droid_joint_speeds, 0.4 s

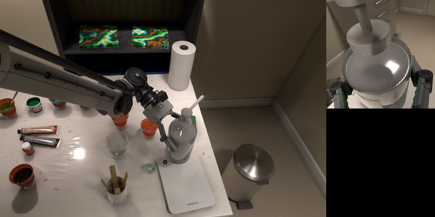R joints 44 50 139 -65 93 -89, 377 -645 215, -67 -61 -42, -68 74 0, 89. Torso joints 311. Camera -32 -475 837, 65 -14 -74, -13 -99 7

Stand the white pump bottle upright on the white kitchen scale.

[0.17, 0.20, 0.22, -0.01, -0.02, -0.01, 0.45, 0.000]
